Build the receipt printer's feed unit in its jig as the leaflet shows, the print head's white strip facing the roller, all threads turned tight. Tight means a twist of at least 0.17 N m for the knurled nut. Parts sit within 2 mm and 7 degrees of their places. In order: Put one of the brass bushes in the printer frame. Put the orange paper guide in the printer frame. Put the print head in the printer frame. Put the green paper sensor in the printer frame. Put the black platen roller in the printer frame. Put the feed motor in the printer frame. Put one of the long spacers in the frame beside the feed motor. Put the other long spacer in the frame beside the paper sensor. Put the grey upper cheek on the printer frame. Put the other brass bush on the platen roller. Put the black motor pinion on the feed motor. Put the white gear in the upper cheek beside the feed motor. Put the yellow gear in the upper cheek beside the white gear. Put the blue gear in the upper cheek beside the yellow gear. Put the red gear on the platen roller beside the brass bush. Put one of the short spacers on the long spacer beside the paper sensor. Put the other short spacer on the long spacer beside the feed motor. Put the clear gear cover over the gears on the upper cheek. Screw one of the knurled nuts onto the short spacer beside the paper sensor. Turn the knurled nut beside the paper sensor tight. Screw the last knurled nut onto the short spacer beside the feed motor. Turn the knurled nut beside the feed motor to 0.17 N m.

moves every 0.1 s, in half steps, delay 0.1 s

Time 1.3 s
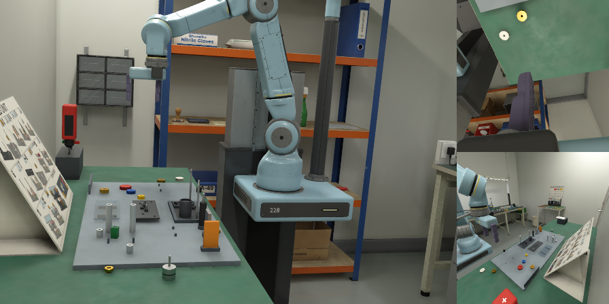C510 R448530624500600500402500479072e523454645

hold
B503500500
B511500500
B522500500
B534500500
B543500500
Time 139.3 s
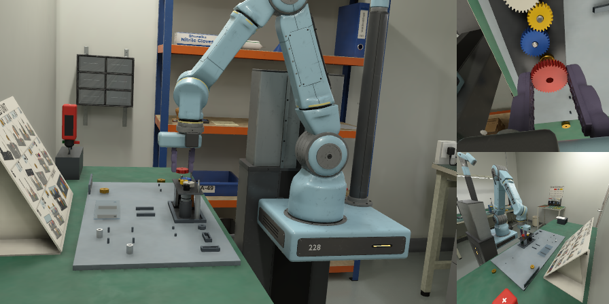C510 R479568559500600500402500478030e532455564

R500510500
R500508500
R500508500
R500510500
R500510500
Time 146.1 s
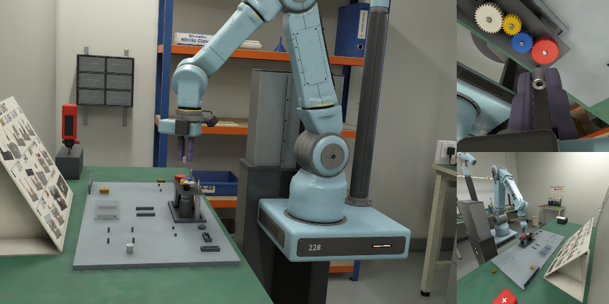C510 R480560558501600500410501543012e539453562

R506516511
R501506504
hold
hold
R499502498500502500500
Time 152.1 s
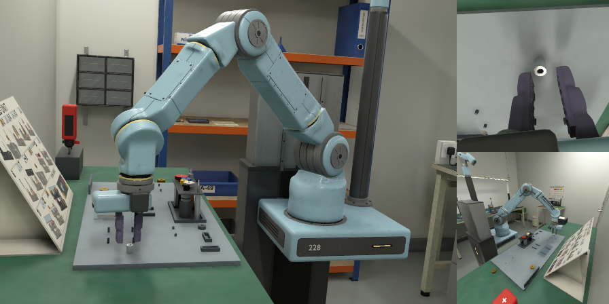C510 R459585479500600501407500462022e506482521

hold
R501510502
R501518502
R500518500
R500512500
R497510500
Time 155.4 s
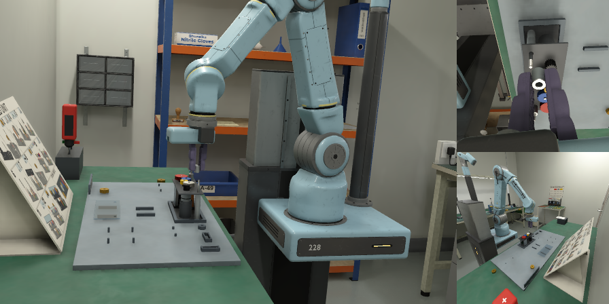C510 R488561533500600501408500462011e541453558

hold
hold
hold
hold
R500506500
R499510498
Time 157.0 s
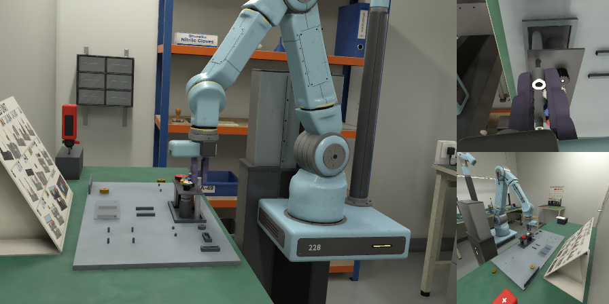C510 R489569535500600501408501462011e536454556

R500510500
R500512500
R500512500
R500512500
R500508500
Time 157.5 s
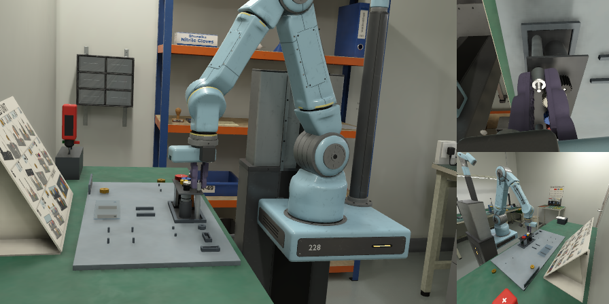C510 R489572535500600501408501462011e533455555

R500506500
R500504500
hold
hold
R500500500
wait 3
R500500500500500500510
R500500500500500500505
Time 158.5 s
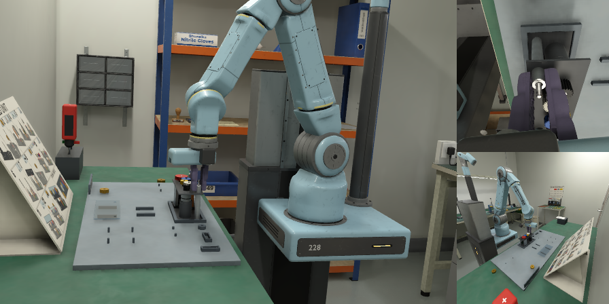C510 R489573535500600501408501462011e532456554

hold
hold
hold
R500498500
R503486500
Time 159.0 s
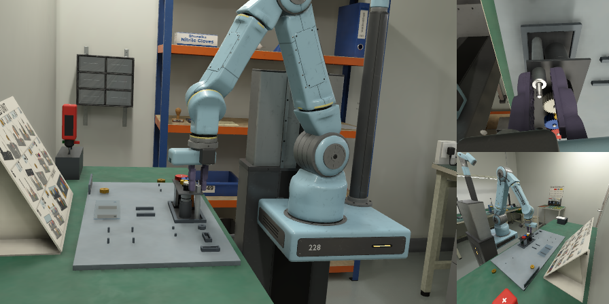C510 R489573535500600501408501462016e532456554

R503464500
R497442500
R487430500500502500500
R467438504500504500540
R431470508500508500540
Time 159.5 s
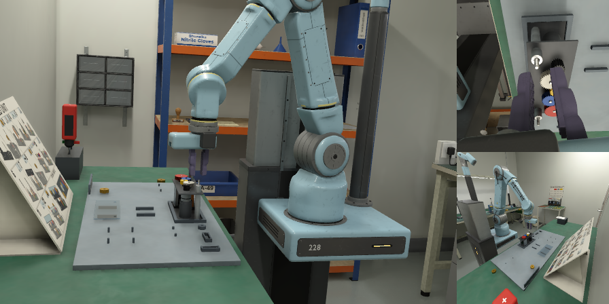C510 R488562535500600501407500462016e541453558

R400510507500510500540
R391544507499510498538
R394562510500512500500
R392570511500512500500
R395572508500512500500
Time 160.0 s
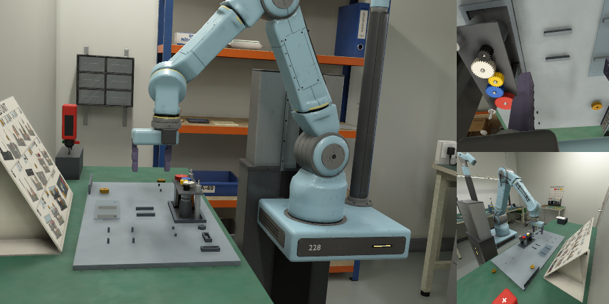C510 R464565537500600501404501471067e522460554

R403572508498510501500
R420570506498508501500
R454562504
R483548501501502502500
R497524500
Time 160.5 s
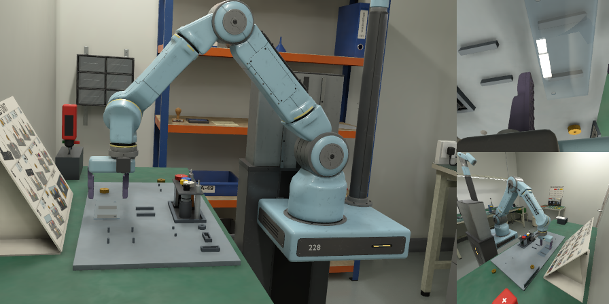C510 R442583539501600500402501478067e499476551

hold
hold
hold
R500510500
R500516500
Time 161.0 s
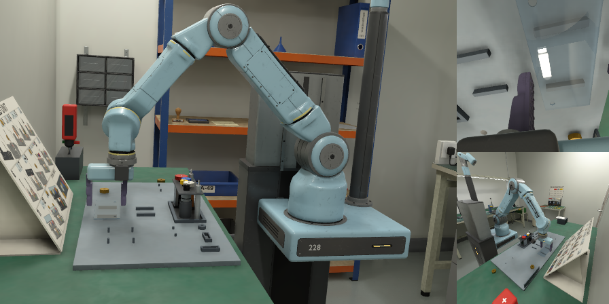C510 R441586539501600501402501479067e497477550

R499516498
R500510500
R500510500
R497508500
R497506500
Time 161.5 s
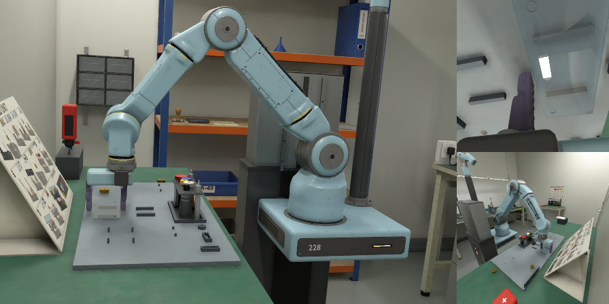C510 R441590539500600501402501479067e495479550

hold
R500500500
R500500500498500501481
hold
R500500500500500500500
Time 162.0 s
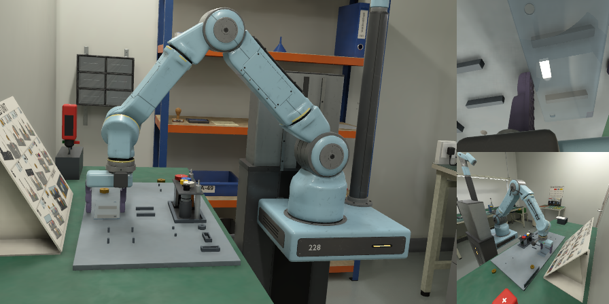C510 R441591539500600501402500479063e495479550

hold
hold
hold
R507478502
R519454505
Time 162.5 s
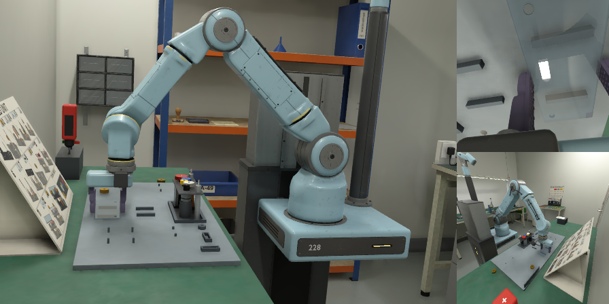C510 R441591539500600500402500479057e495479550

R547436510
R575432516
R592426520
R597426521
R600432521
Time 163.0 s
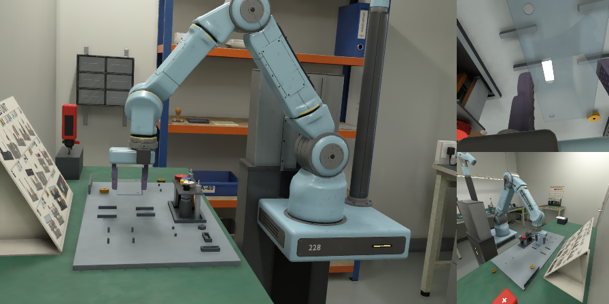C510 R455575542500600500402500479057e512465554

R603442521
R602464523
R596488522
R568510516
R535524508
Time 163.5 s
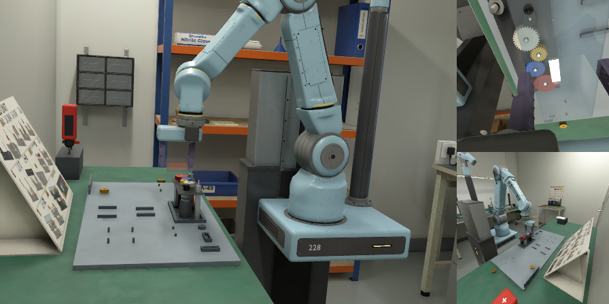C510 R482562548500600500402500479057e538453561

R513520503
hold
hold
hold
hold
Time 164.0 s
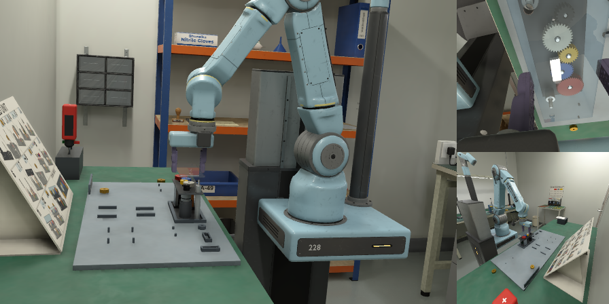C510 R487566549500600500402500479057e539453561

R500504500
R500510500
R500512500
R500512500
R500510500
R500508500
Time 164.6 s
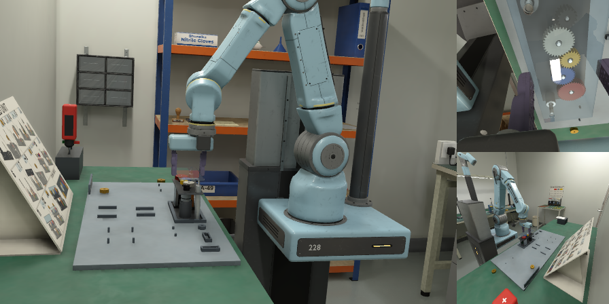C510 R487568549500600500402500479057e537453560

R500508500
R500510500
R500512500
R500512500
hold
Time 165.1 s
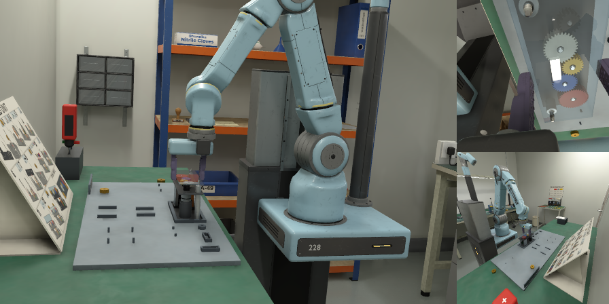C510 R487571549500600500402500479057e535454559

hold
hold
R500502500500500500510
R500502500500500500505
hold
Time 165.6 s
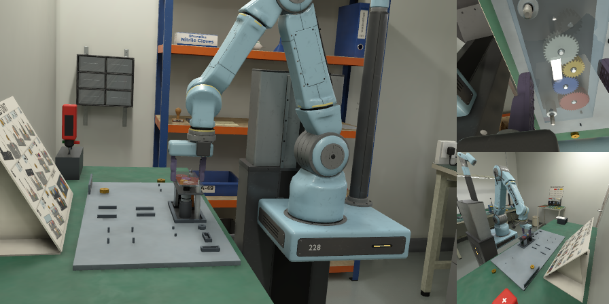C510 R487571549500600500402500479061e534454559

hold
hold
R502496499
R502482499
R500460500
R491446508500498500500
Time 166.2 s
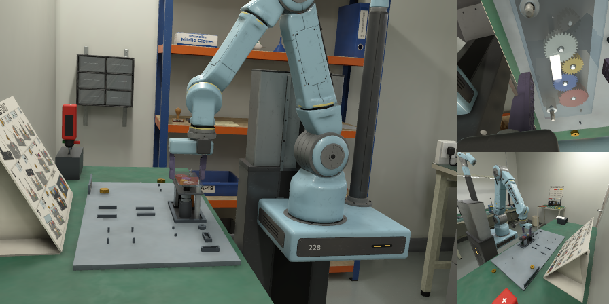C510 R487569549500600500402500479062e536454560

R474444516500492500500
R446456529502482499472
R415474544502474499500
R398494556499470498500
R393510559500466500500
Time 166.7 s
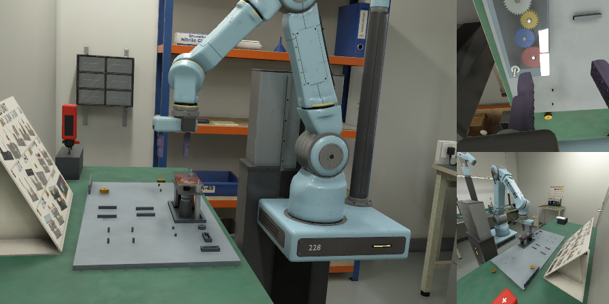C510 R473558557500600501407500464046e537453563

R396524557500466500500e407536522
R395538555500468500500
R396544557500468500500
R400546554501468502500
R400546554500468503500
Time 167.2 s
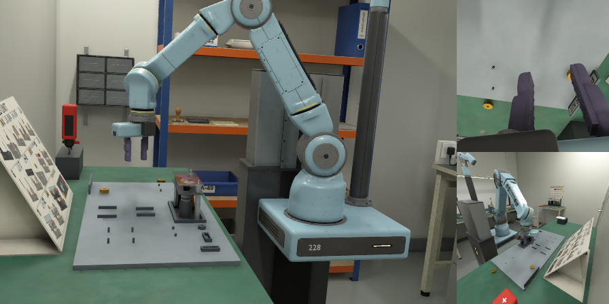C510 R445566572501600500422501438034e512464568

R401546553498468501500
R418550545500474500500
R442558530501482502500
R470560514501490502500e462544526
R488556505e473532524
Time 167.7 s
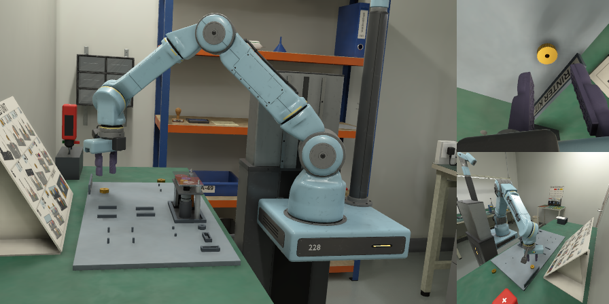C510 R425580584501600501438501421034e492481577

R497540500
R500518497
hold
hold
R500510500
R500518500
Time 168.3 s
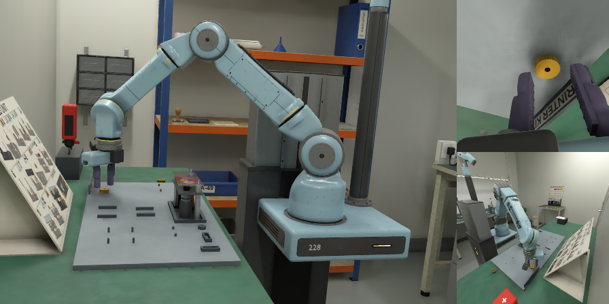C510 R424587584501600501439501421034e488485580

R500516500
R500510500
R499508498
R499510498
hold
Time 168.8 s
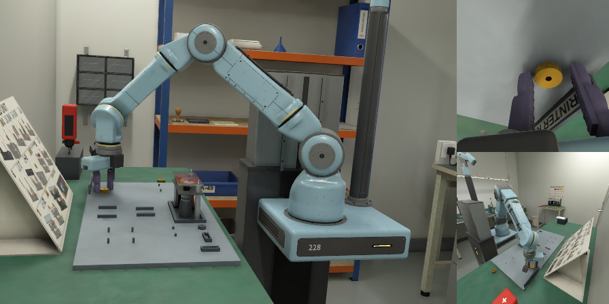C510 R424590584501600501439501421034e486487580

hold
R500500500498500501481
hold
R500500500500500500500
hold
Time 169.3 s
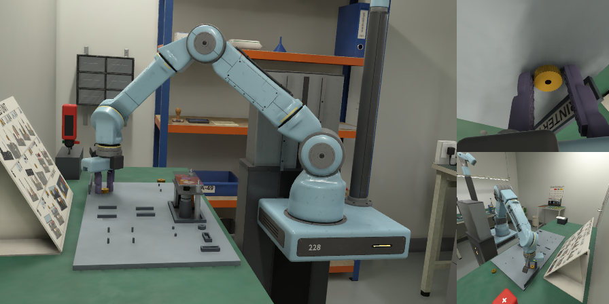C510 R424591584500600500439500421024e486487581

hold
hold
hold
hold
R504478499
R515456496500498500500
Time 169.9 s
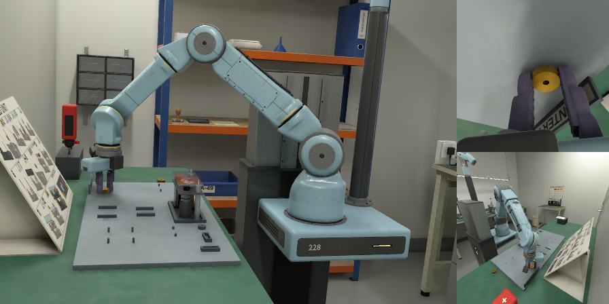C510 R424591584501600500439501421024e486488581

R545444486500492500500
R576444476500488500500
R597442470500486500500
R604442469500486500500
R608442468500486497500
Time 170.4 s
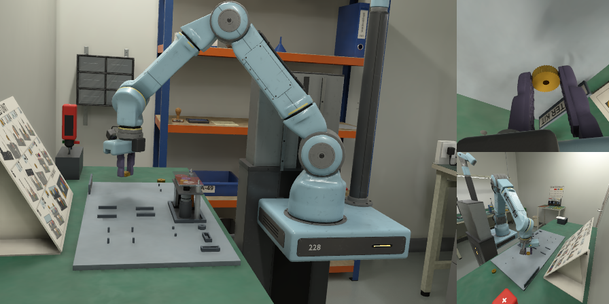C510 R441576578500600500446500416024e500473578

R607442469500486497500
R607444469499484498500
R608448468499484498500
R605466470502486499500
R596488472502486499500
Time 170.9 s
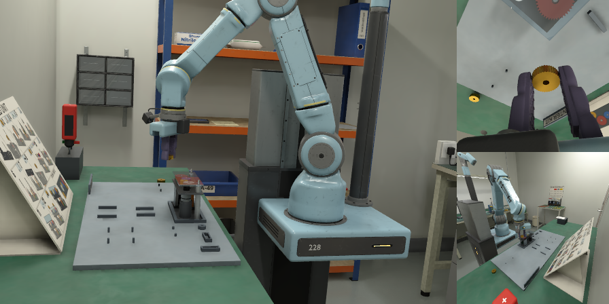C510 R470561570500600500459500409024e528456573

R569510480499490498500
R537524488499496498500
R513520494
hold
hold
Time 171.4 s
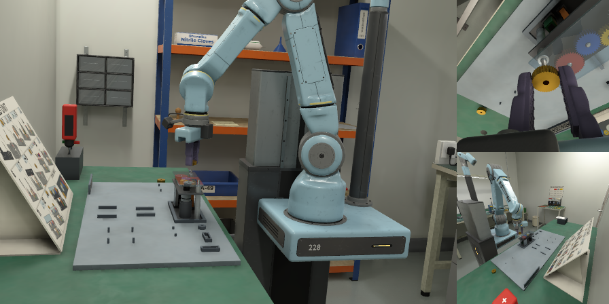C510 R483564566501600501464501407024e538453570

hold
R500502500
R500506500
R498510501
R498510501
R500510500
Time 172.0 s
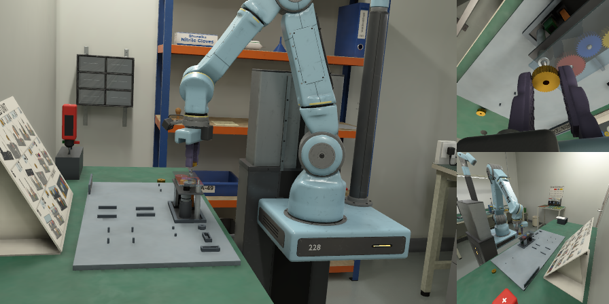C510 R482565566501600500464501407024e537453571

R500510500
R500508500
R500508500
R500508500
R500506500
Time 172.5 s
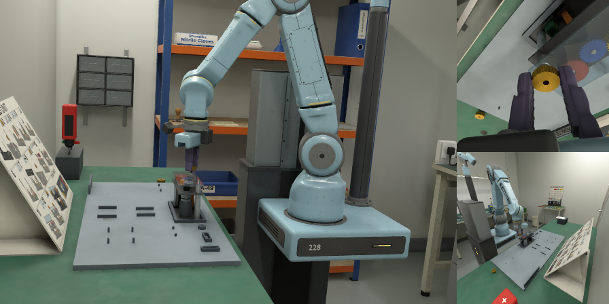C510 R482568566501600500464501407024e534454571

hold
hold
R502502499500524500504
R506500498500552500500
R506500495500578500500
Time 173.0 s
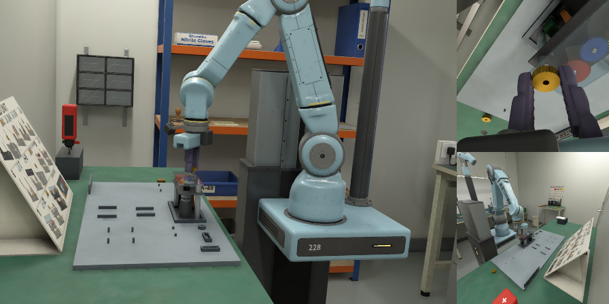C510 R483568566501600500453501412024e534454571

R508500494500596500500
R506500492500602500500
R505500491500602500500
R502500490500602500500
R501500489500602500500
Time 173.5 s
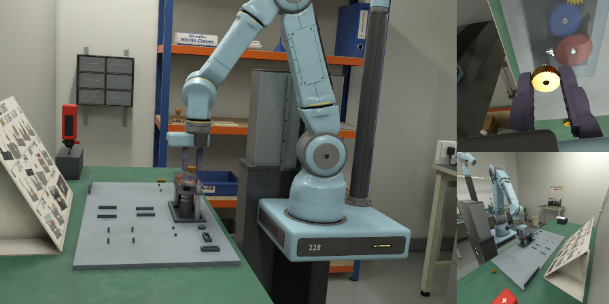C510 R484568563501600500402501481024e536454567

R498500488500604500500
R497500490500602500500
R495500491500602500500
R494500492500602500500
R492500494500602500500
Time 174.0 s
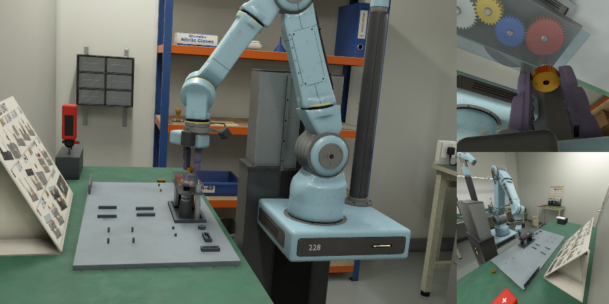C510 R484568561500600500428500570024e535454563

R491500495500604500500
R489500496500606500500e491504489
R489500499500610500500e491504489
R488500502500612500500e492504484
R488500505500614500500e492506481
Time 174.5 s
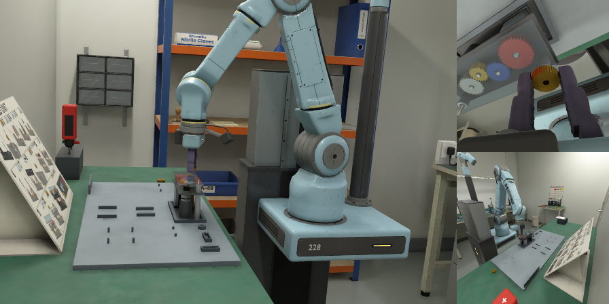C510 R481568560500600500520500598024e534454559

R489500506500612500500e492506481
R491500508500612500500e493506479
R492500509500612500500e493506479
R496500511500612500500
R499500511500612500500
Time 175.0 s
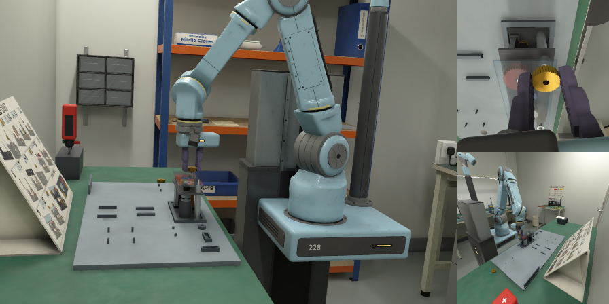C510 R479568562500600500595499531024e532456554

R500500510500612500500
R502500512500614500500
R505500509500612500500
R508500509500612500500
R509500508500612500500
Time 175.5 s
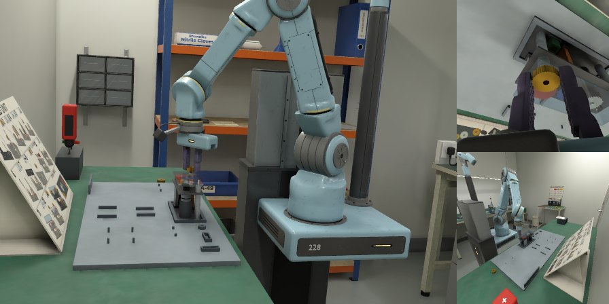C510 R479568565501600501574500432024e532457546

R509500505500612500500e503510466
R513500503500612500500e504512461
R513500500500612500500
R512500498500610500500
R510500497500610500500
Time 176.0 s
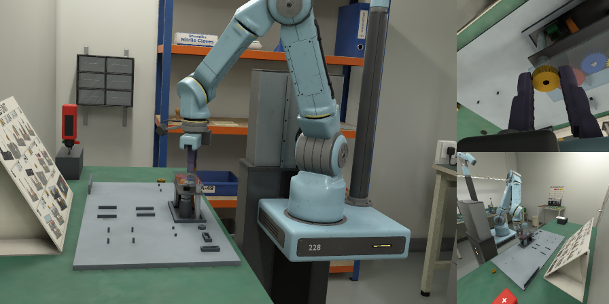C510 R482568566501600500477500403024e532461535

R509500495501594502500e494546414
R506500495503570500500e489558405
R503500497502540499500e488546432
hold
R500500500500502500500
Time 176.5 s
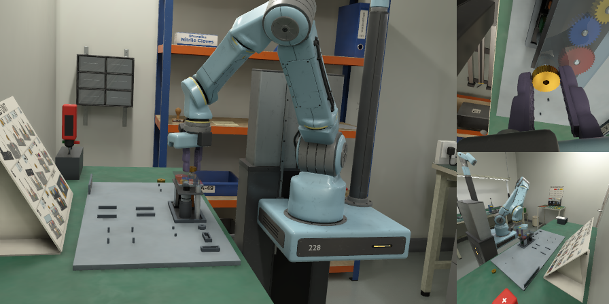C510 R484568565500600500423500436024e530472514

hold
R500500500500498500510
R500500503500476500505e496504498
R499500506500450500500
R495500507500420500500
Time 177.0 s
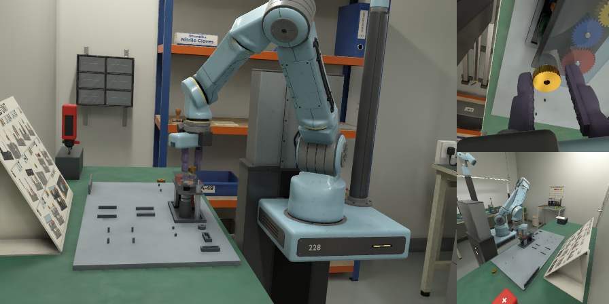C510 R484568565500600500431501428029e530473514

R491500508500400500500
R487500506500388500500
R486500501500388500500
R486498499500388500500
R486498496500388500500
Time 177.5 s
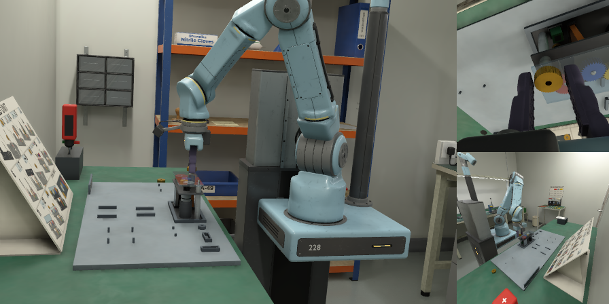C510 R481568566500600500520500402029e531463530

R489500493500390500500
R491500489500388500500
R493500488500388500500
R494500487500390500500
R497500487500388500500
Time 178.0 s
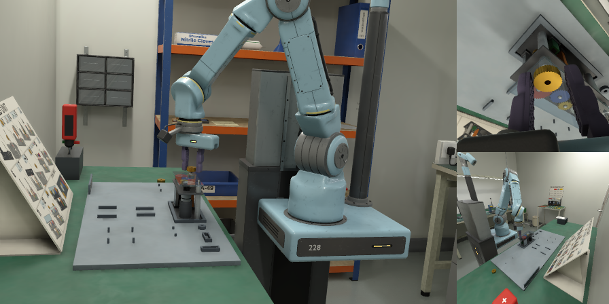C510 R478568564500600500595500469029e531458543

R500500487502388499500
R503500487502388499500
R505500488500390500500
R510500490500388500500
R512500490500386500500
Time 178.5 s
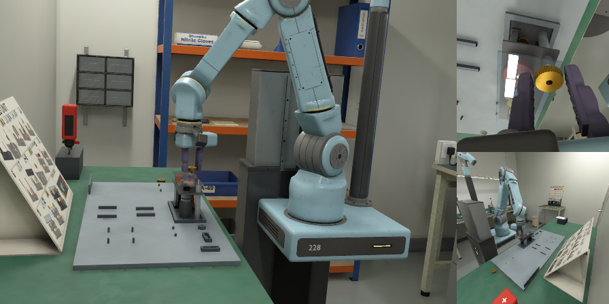C510 R479568561500600500574500568029e532456551

R512500493500388500500
R513500497500388500500
R513500500500390500500
R513500503500392500500
R512500505500394500500
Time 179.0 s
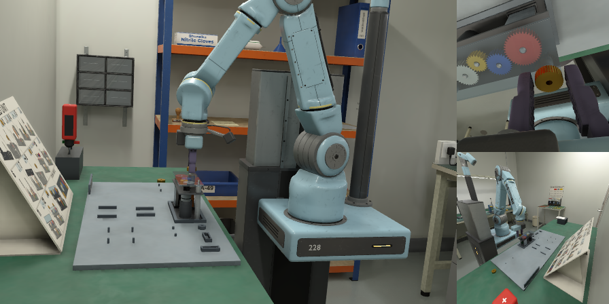C510 R482568559500600500478500598029e534455557

R511500507500394500500
R510500510500394500500
R508500509500396500500
R506500511500398500500
R503500513500398500500
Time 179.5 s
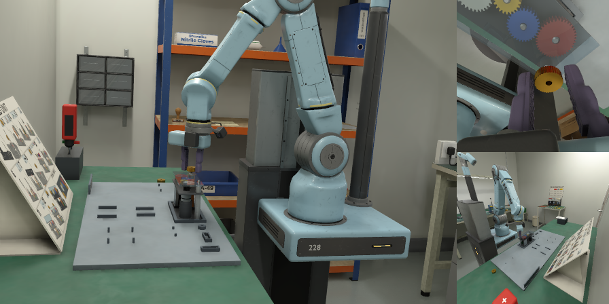C510 R485568561501600500407501536029e536454562

R500500513500398500500
R497500513500398500500
R496500511500398500500
R493500511500398500500e497500521
R492500509498400501500e495500522
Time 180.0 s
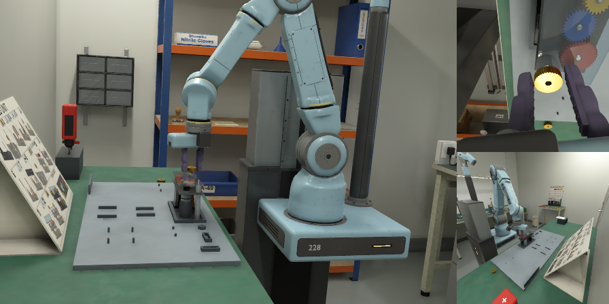C510 R484568565501600501417501444029e536454566

R491500508498414501500e494502521
R493500504500432500491
R496500501500460500500
R497500497500488500500
R503500497500522500492
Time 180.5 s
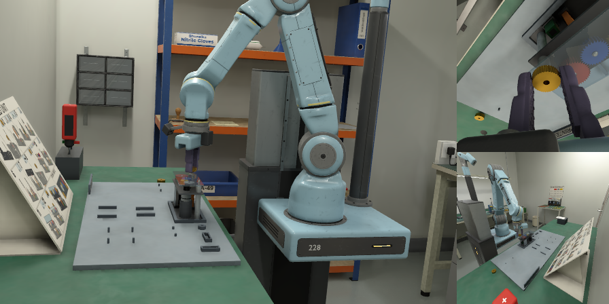C510 R483568566500600500465500406024e534454570

R505500496500550500500
R508500494500576500500
R509500492500594500504
R508500491500602500500
R505500488499602498500
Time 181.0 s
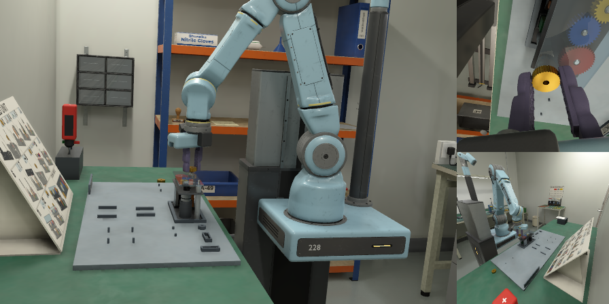C510 R484568565500600501418500443024e535454568

R503500487499604498500
R501500489500604500500
R498500488500604500500
R498500488500604500500
R495500488500604500500
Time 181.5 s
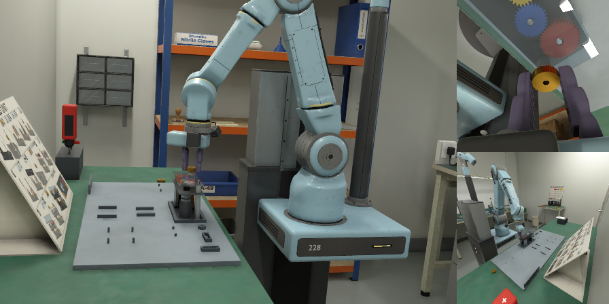C510 R484568562500600500407500536024e536454564

R492500491500604500500
R491500492500606500500
R489500493500606500500
R489500496500608500500
R489500499500610500500e493504488
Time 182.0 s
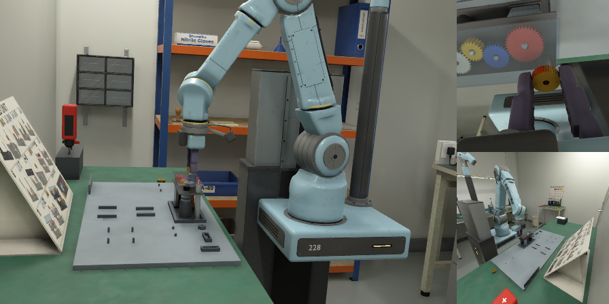C510 R482568560501600500479500598024e535454559

R487500500500610500500
R490500503500612500500
R491500505500612500500
R491500508500614500500
R492500509500614500500
